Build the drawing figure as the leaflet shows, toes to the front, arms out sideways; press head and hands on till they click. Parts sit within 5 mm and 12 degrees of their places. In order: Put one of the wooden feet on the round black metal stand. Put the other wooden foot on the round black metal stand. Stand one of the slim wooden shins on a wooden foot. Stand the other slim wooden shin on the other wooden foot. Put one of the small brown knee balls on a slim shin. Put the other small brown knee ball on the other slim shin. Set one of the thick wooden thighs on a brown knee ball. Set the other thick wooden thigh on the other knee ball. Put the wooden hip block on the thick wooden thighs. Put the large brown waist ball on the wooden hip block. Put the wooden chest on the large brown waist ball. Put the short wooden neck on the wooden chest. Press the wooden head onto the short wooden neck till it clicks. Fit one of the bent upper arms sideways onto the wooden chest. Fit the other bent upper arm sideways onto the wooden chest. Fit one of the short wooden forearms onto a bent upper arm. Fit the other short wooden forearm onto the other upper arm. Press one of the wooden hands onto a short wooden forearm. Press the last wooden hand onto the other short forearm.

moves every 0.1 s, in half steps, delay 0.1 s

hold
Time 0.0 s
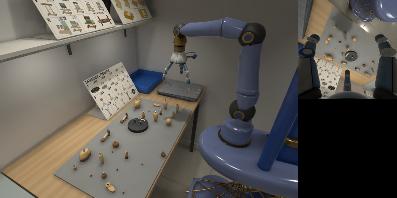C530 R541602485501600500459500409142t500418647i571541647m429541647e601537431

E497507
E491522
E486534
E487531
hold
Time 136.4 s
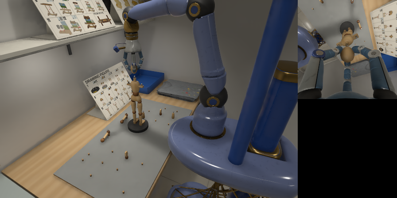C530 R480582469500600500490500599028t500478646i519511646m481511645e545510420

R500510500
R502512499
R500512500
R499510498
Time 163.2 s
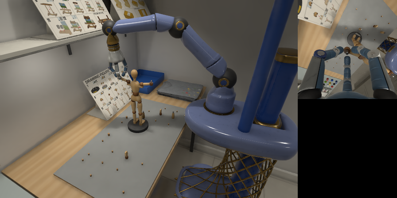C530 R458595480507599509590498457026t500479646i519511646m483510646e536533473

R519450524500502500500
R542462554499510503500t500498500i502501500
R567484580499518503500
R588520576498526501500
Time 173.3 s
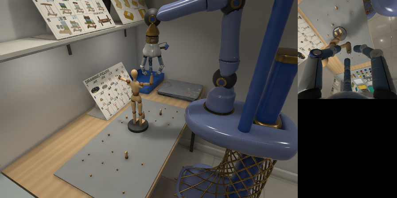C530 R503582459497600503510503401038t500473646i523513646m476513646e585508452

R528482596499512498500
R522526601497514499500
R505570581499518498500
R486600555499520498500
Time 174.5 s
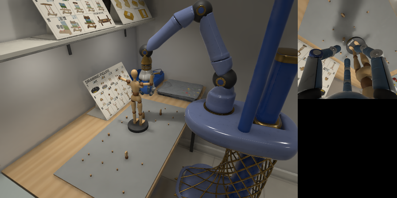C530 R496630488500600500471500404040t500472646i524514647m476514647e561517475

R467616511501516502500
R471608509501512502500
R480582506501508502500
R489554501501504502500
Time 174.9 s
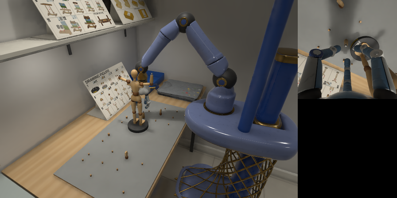C530 R490653490501600500461500408040t500472646i524514647m476514647e545529482

R496530497
R499514498
hold
R500500500
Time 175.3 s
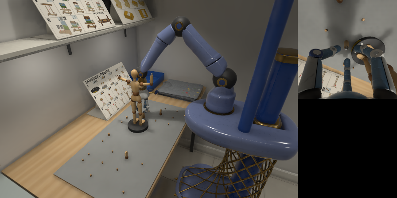C530 R489659490500600500460500408040t500472646i524514647m476514647e540534483

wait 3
R500500500
hold
hold
R501526502t500504501i495497500m505497500
R502552504t500510501i490494500m510495500
R502564504t500511500i489493500m511494500
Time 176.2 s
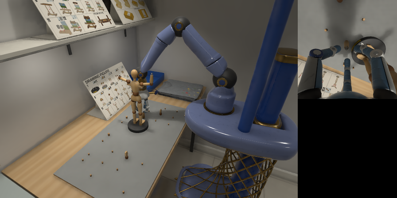C530 R489661490500600500460500408038t500473646i523514647m476513647e539535484

R501558502i495496499m506497499
R501542502t500505498i494496497m506496497
R500526500t500502500i497499500m502499500
R502512499t500501500i499500500
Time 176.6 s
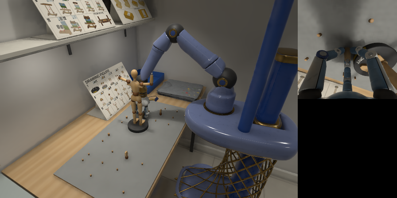C530 R489673491501600500460500408016t500484646i514508646m486508646e533542486

Rt500504498i494497497m505497498
R500502500t500508496i491494495m509495495
Rt500509496i489493494m511493494
Rt500509496i488493494m511493494
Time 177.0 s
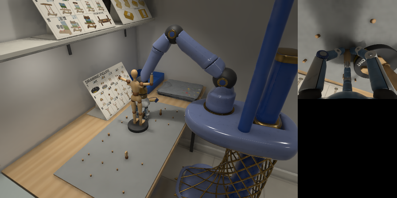C530 R489674491500600500460500408014t500485646i513508646m487508646e533543486

Rt500510495i488493493m512493493
R500498500
R500486500t500508497i490494495m510495495
R500470500t500506497i492495496m507496496
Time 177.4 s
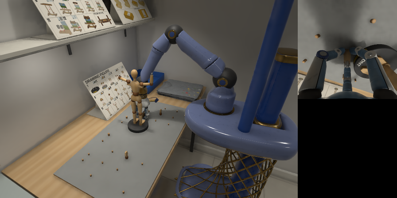C530 R489674491500600500460500408013t500485646i512507646m488507646e533542486

R500450500
R500432500i492495496
R500404500499496498500t500507497i492494495m508495495
R500382500499490498500t500508497i490493495m510495495
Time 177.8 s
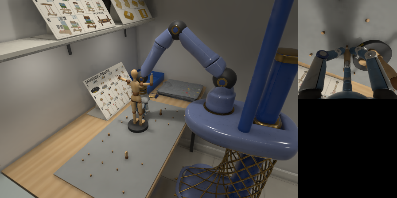C530 R489664491500600500460500408014t500485646i513507646m487507646e538537484

R497370499499484498500t500509496i489493494m511494494
R495370498499480498500t500510495i488493493
R486370496498478496500m511493494
R480370492498478496500
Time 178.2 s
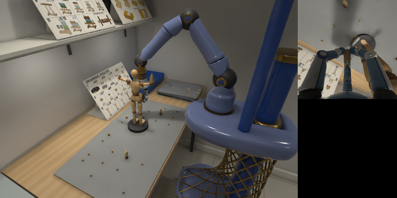C530 R488639491500600500470500405013t500485646i513507646m488507645e551524481

R475372491498476496500
R469374489498474496500
R462374488496474497500
R458376486496476497500
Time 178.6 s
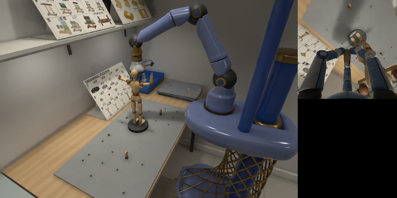C530 R483612489502600500486500401013t500485646i513507646m488507645e557519477

R450382483498478496500
R440392480499478498500
R418430473499482498500
R407470470499484498500
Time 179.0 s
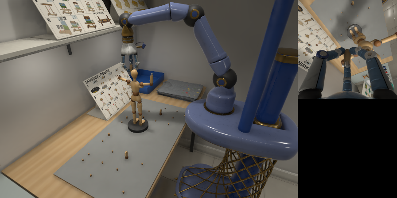C530 R473587485503600499503499400013t500485646i513507646m488507645e551522476

R429510477
R464530487500496500500
R489526497
R495514498t500506498i493494496m507496497
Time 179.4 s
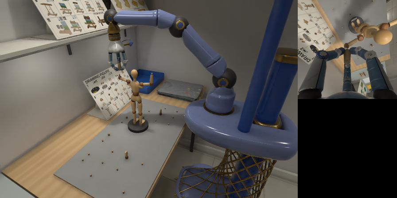C530 R459586481505600499510498401013t500485646i513507646m488507645e537533475

hold
hold
Rt500507497
hold
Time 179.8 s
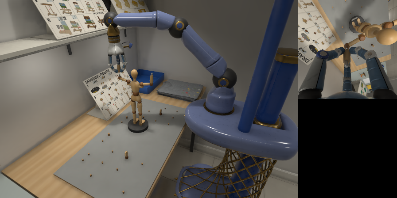C530 R458588481504600499510498401014t500484646i513506646m487507646e536534475

hold
R500500500
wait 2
R500502500
R500506500501500502500
R500510500502500504500
R499510498502500504500
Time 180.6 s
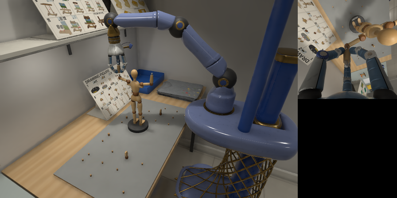C530 R458589481504600499510499401014t500484646i513506646m487507646e537533475

R499510498
R498510501
R501508502
R500506500
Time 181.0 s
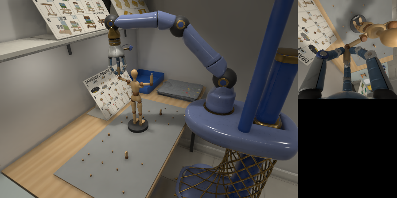C530 R458591481503600500510500401014t500484646i513506646m487507646e537532475

R500506500
R500508500
R502508499i493495496m507495496
R502508499
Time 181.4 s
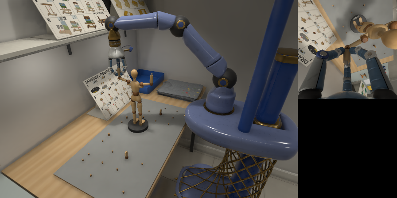C530 R458592481503600500510500401014t500484646i513506646m487507646e538532476

R500508500
R500508500
hold
R502498499
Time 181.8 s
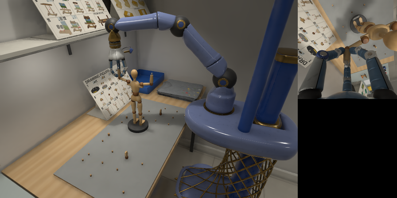C530 R458594480503600500510500401014t500484646i513506646m487507646e538532476

R500496500
hold
hold
R500498500i493496497m506496497
R500496500t500503499i497498499m503498499
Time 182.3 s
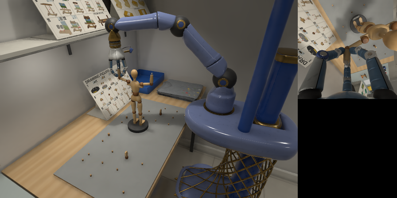C530 R458594480503600500510500401014t500484646i513506646m487507646e538532476

R500496500t500499500i501500500m499500500
R500496500i501500500m499500500
R501496502t500498500i501501500m499501500
R501494502t500498500i502501500m498501500
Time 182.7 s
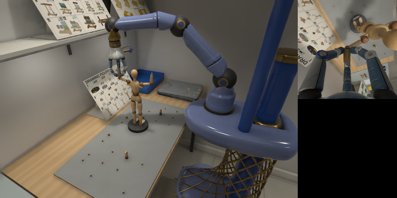C530 R458593480503600500510500401017t500483647i514507647m486507646e538532476

R502486499t500496500i503502500m497502500
R502474499t500492500i507505500m492505500
R502456499i507505500
R503436501
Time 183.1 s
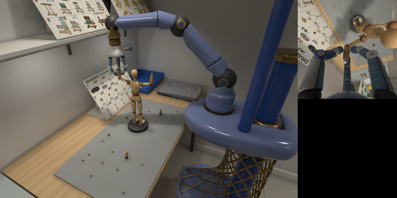C530 R458589481502600500510500401029t500476647i519511647m481511646e538532475

R514412504500502500500
R529402507500504500500
R559448516500508500500
R583512524500512500500
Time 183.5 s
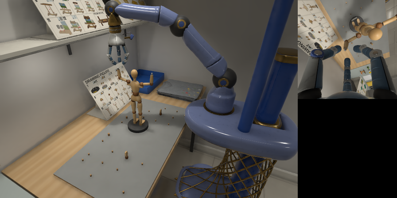C530 R461573481502600500509500400036t500474647i523513647m478513646e538531473

R589564527502516499500
R576590523502518499500
R564606518500518500500
R562610519500518500500
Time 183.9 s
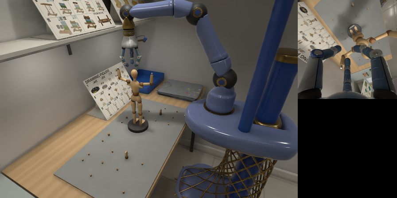C530 R478583486502600501498501400036t500474647i523513647m478513646e557518474

R562610519500518500500
R559610518500520500500
R559610518500520500500
R561608517500520500500
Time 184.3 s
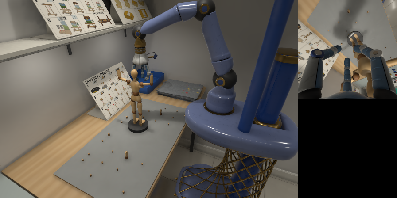C530 R491607490501600500484500401036t500474647i523513647m478513646e564515473

R562608519501520502500
R559610518501518502500
R559610518500516500500
R559610518500516500500
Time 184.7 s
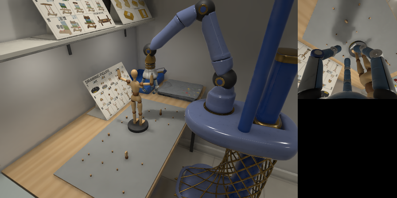C530 R504630493501600500471500404036t500474647i523513647m478513646e564516476

R557608517501514502500
R549602515501510502500
R532580510500506500500
R517552507502504499500
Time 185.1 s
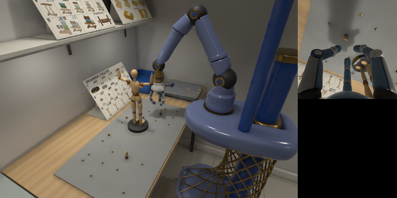C530 R515653497500600499461500408036t500474647i523513647m478513646e557522484

R508528502
R504514500
hold
hold
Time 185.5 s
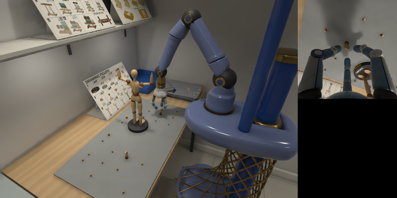C530 R518661497501600500460500408036t500474647i523513647m478513646e553526487

hold
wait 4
R501524502t500506500i495497500m504498501
R501546502t500512500i490494500m509495501
R501556502t500513500i490494500m510494500
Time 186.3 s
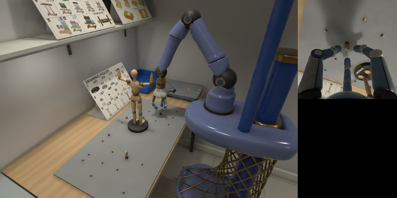C530 R518663498501600500460500408035t500475647i522513647m478513646e552527487

R501552502t500506499i494497499m506496499
R501538502t500504498i495497497m506496497
R500522500t500508496i490494495m510494495
R501510497t500512495i486492493m514492493
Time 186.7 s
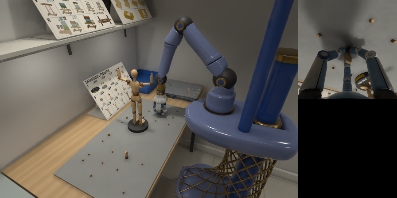C530 R518673498501600500460500408014t500485646i513508646m487507646e544534490

Rm512493494
Ri488493494
hold
Ri488492494
hold
R500504500
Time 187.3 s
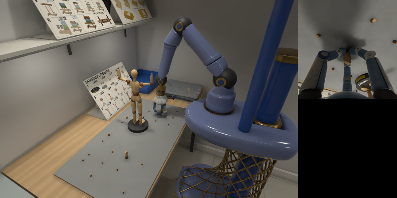C530 R518674498500600500460501408011t500486646i512507646m489506645e544534490

R500492500
R501474497
R501452497t500510495i490493494m509495495
R500432500500502500500t500509496i491494495m508496496
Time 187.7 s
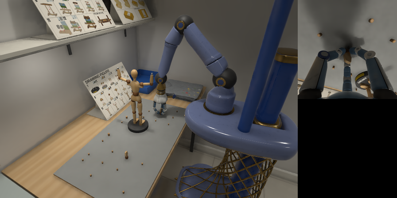C530 R518670498501600500460500408011t500486647i512507646m489506646e545533489

R500406500498514501500t500510495i490493494m509495495
R500384500498528501500t500511495i488492493m511494494
R500374496499538503500t500511494
R498372488499544503500i488491492m511493493
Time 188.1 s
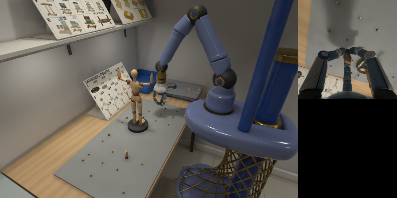C530 R518646498499600501445500417011t500487646i512507646m489506646e563518480

R495372478498550501500
R490374469498556501500
R486380457497560504500
R484382448497562504500
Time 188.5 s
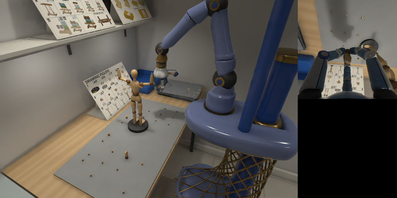C530 R516620492497600502417498444011t500486646i512507646m489506646e578509463

R482384441496564502500
R479386439495564503500
R478388437496562505500
R480390436496558505500
